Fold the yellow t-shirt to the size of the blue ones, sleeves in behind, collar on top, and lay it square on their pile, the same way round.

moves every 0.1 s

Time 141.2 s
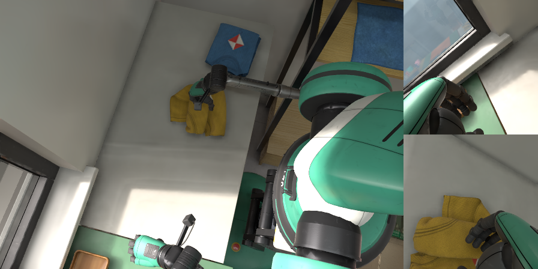C571 R501778374526595484419531550037t515521624i521572625m504573626r488573622l473574610e591743365 L457763257487599504596514474028t515475624i521432626m504432625r488431622l473430610e550740195

R499505485501489506500
R499506486502490506500
R499508487503490506500
R499509487502491506500
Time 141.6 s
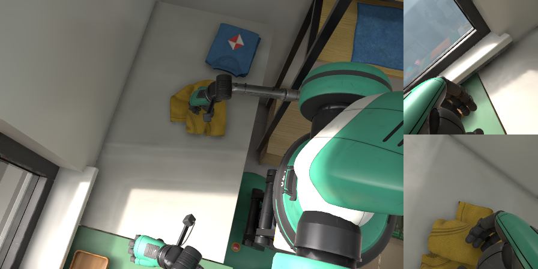C571 R500781368519598491410521537037t515521624i521572625m504573626r488573622l473574610e596742364 L458763257487599504596514474028t515475624i521432626m504432625r488431622l473430610e550740195

R499509488502491506500
R499510488502491505500
R499510489502492505500
R499509490502493505500
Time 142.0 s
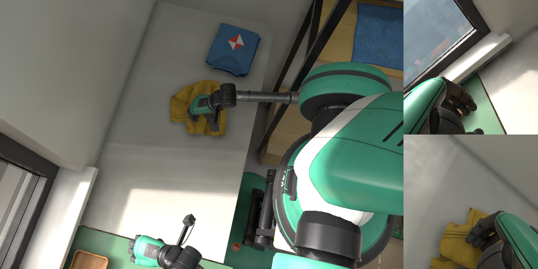C571 R499786363513599496404513526037t515521624i521572625m504573626r488573622l473574610e600741364 L457763257487599504596514474028t515475624i521432626m504432625r488431622l473430610e550740195

R499509490501493505500
R500508491501493504500
R500507492501495504500
R500504495501497502500
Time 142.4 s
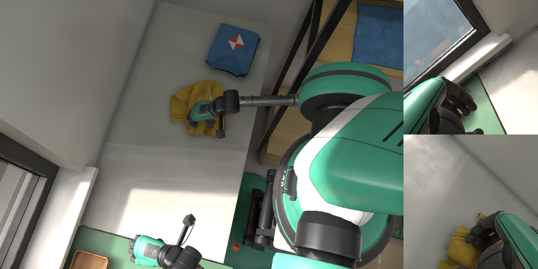C571 R498789359507600498402507518037t515521624i521572625m504573626r488573622l473574610e604740363 L457763257487599504596514474028t515475624i521432626m504432625r488431622l473430610e550740195

hold
hold
R500502501500500501500
R500504500500500502500
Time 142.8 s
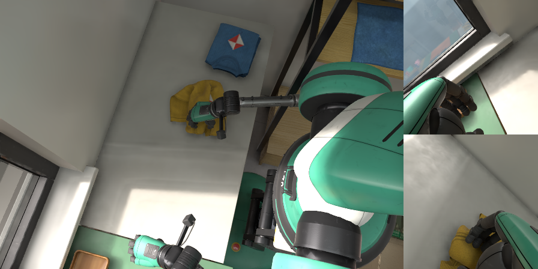C571 R498790359506600499402506517037t515521624i521572625m504573626r488573622l473574610e604740363 L457763257487599504596514474028t515475624i521432626m504432625r488431622l473430610e550740195

R500506500500500502500
R500508500500500502500
R500509500501500503500
R501508499501500503500
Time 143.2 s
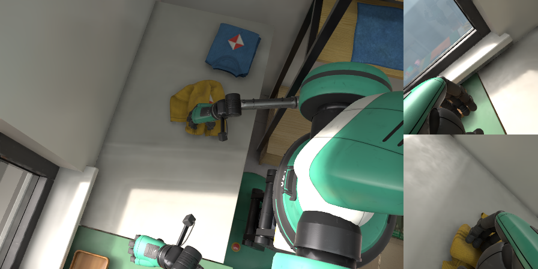C571 R498793359503600500401503517037t515521624i521572625m504573626r488573622l473574610e605740362 L457763257487599504596514474028t515475624i521432626m504432625r488431622l473430610e550740195

R501508499500500503500
R500508499500500503500
R500507500
R500505500501500501500
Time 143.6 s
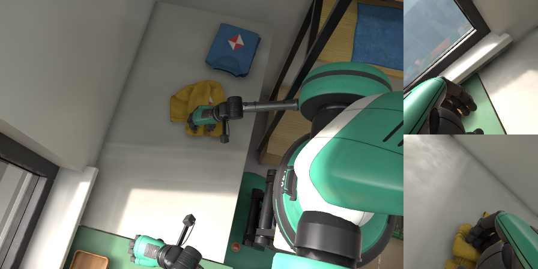C571 R498796359499600500401499517036t515521624i521572625m504573626r488573622l473574610e607740361 L458763257487599504596514474028t515475624i521432626m504432625r488431622l473430610e550740195

R500503500
R500501500500500501500
hold
hold
R500501500t500503500i500499500m500497499r500497500l500498500
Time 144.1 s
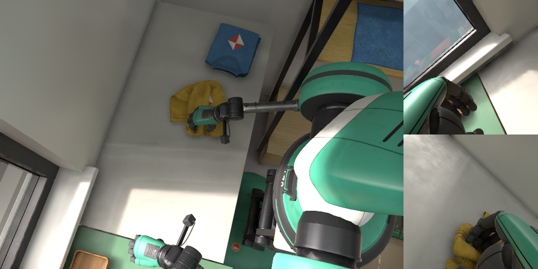C571 R498797359498600500401498517036t515521624i521572625m504573625r488573622l473574610e607740360 L458763257487599504596514474028t515475624i521432626m504432625r488431622l473430610e550740195

R500502500500500501500t500505500i500496500m500495500r500495500l500496500
R500502500m500495500r500495500l500496500
R500502500t500504500i500497500m500495500r500495500l500495500
Rt500504500i500496500m500495500r500495500l500495500
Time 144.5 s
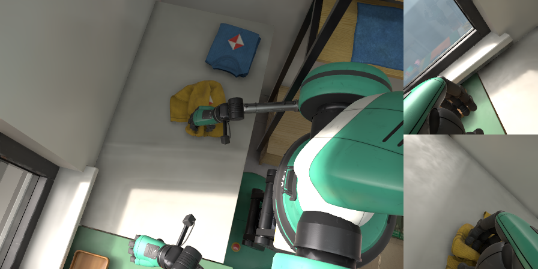C571 R498797359497600501401497517027t515526624i521568625m504567625r488567622l473569610e608740360 L457763257487599504596514474028t515475624i521432626m504432625r488431622l473430610e550740195

Rt500504500m500495500r500495500l500495500
Rt500504500i500497500m500495500r500495500l500494500
Rt500504500i500497500m500495500r500495500l500494500
Rt500504500i500497501m500495500r500495500l500494500
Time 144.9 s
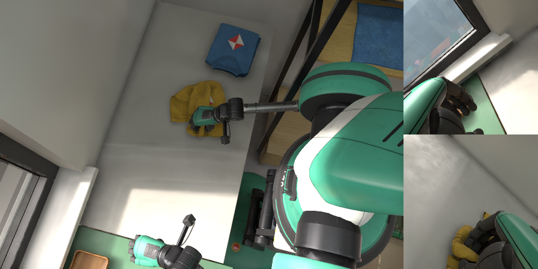C571 R498797359497600501401497517017t515531624i521564625m504562626r488561622l472562610e608740360 L457763257487599504596514474028t515475624i521432626m504432625r488431622l473430610e550740195

Rt500504500i500497501m500495500r500495500l500494500
Rt499504500i500495500m500494500r500495500l500494500
Rt499505500i500494500m500494500r500494500l500494500
Rt500505500i500494500m500494500r500494500l500494500
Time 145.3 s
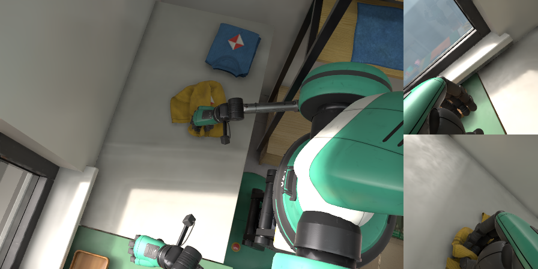C571 R498797359497600501401497517007t515535625i521558626m504556626r487555622l472554610e608740360 L457763257487599504596514474028t515475624i521432626m504432625r488431622l473430610e550740195

Rt500505500i500494500m500494499r500494500l500495499
Rt500506499i500493499m500493499r500494499
Rt500507499i500493499m500493499
Rt500504499i500493498m500498499
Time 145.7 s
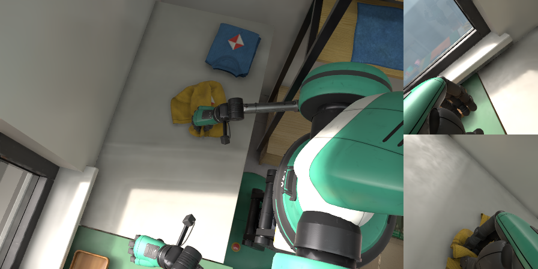C571 R498797359497600501401497517002t514536626i521554626m504552627r487549622l472549609e608740360 L457763257487599504596514474028t515475624i521432626m504432625r488431622l473430610e550740195

Rt501513496i500493497m500495497
Rt504531487i499484493m501490495r500499500
Rt506545475i498476488m502485492
Rt507549470i495473486m502483491
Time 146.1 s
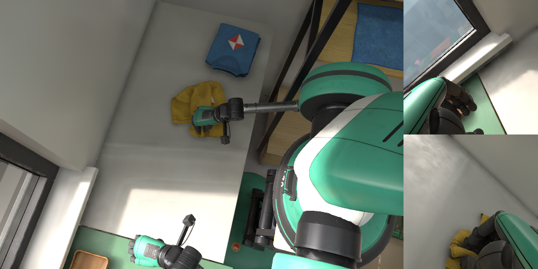C571 R498797359497600501401497517000t515537625i524552626m503552627r487548622l472549609e608740360 L458763257487599504596514474028t515475624i521432626m504432625r488431622l473430610e550740195

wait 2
Ri496472485
hold
R500500500 L500500501t500503500i500497500m500497500r500497500l500497500
R499497500500500498500 L503500503500503499500t500506500i500494500m500494500r500494500l500494500
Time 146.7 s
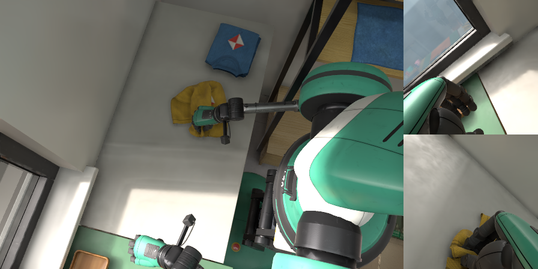C571 R498797359497600501401497517000t515538625i522553626m503552627r487548622l472549609e608740360 L458763257487599504596514474030t515475624i521431626m504431625r488431622l473429610e550740195

R499494500499500496500 L505500506499506499500
R498492500499499495500 L507500508499507499500
R497491501499498494500 L508500509500507498500
R497490501499498493500 L508501510500508498500
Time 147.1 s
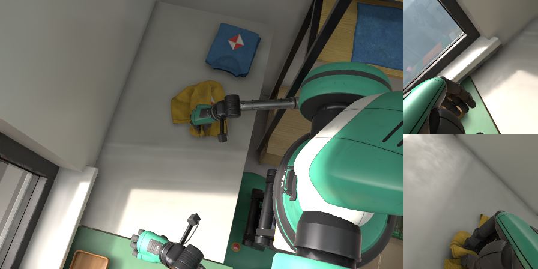C571 R497794359504600500401504515000t515538625i522553626m503552627r487548622l472549609e604740363 L461763260489599504593511465040t515480624i521426626m504426625r488425622l473424610e549739194

R497490500499499493500 L509501511499509498500
R496490500499499493500 L510502512499510498500
R496490501499498492500 L510502513499510498500
R496490501498497492500 L511502515499510498500
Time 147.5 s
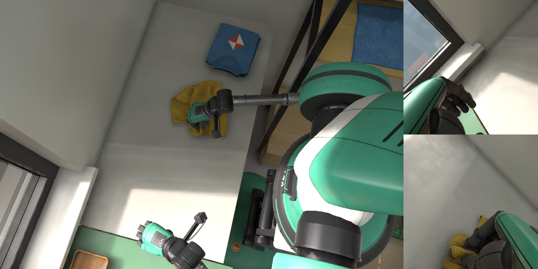C571 R497790359515599499402516513000t515538625i522553626m504552627r487548622l472549609e598741366 L465764265493600504587508451040t515480624i521426626m504426625r488425622l473424610e547738192

R495491501499497493500 L513502517500511498500
R493491501500495493500 L514503518500512499500
R492491501500493493500 L514503519500513499500
R490491501500493494500 L515504521500513499500
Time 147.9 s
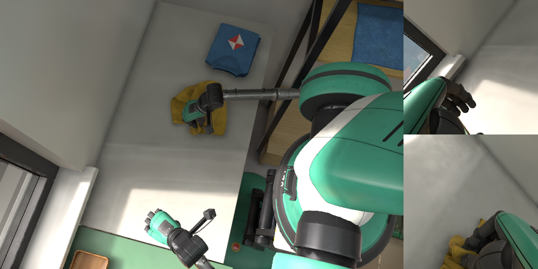C571 R494786360526597500404526505000t515538625i522553626m504552627r487548622l472549609e589741369 L471765273495600504577506436040t515480624i521426626m504426625r488425622l473424610e545737192

R488492502500493494500 L516505523499513499500
R487492502500492493500 L517505525499514499500
R486492502500492493500 L517506526500514499500
R486494502499492494500 L517506526500514499500
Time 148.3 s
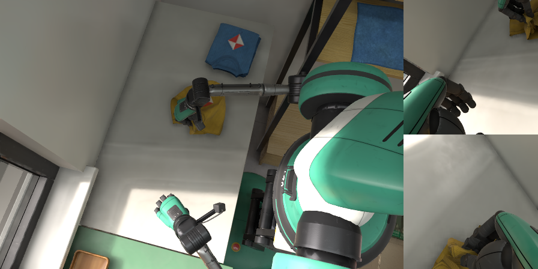C571 R489783361536593503407536494000t515538625i522553626m504551627r487548622l472549609e577740372 L479768284497600503562504422040t515480624i521426626m504426625r488425622l473424610e541738195

R487495502499492494500 L518506526500514499500
R488497502500491495500 L517507526501514500500
R489498501500490496500 L517507525502513500500
R490499500499488499500t507548470 L516507524503512500500
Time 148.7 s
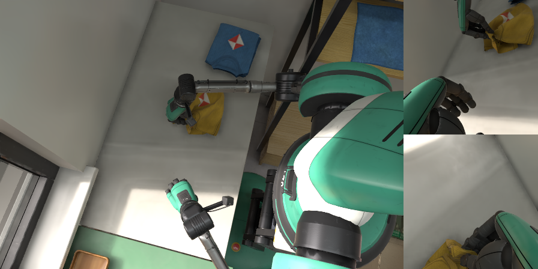C571 R484782362542590508412543481000t515538625i522553626m504551627r487548622l472549609e568738373 L486771295498600504544504411040t515480624i521426626m504426625r488425622l473424610e538740199

R491500501499485501500 L516506524505512501500
R492500501499484502500 L516507524506511501500
R492500501499485502500 L515507524506511501500
R492501502499485502500 L515507523506511501500
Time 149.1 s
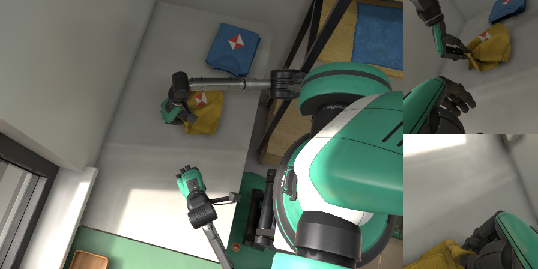C571 R480782362538591516418541461000t516538625i522553626m504551627r487547622l472549609e564736375 L493774306498599512528512405040t515480624i521426626m504426625r488425622l473424610e537741203

R493502501499485502500 L515507523506510501500
R493502501499486502500 L514507522505510501500
R494502501498487502500 L513507521505510501500
R494502501498487502500 L512507521505510500500
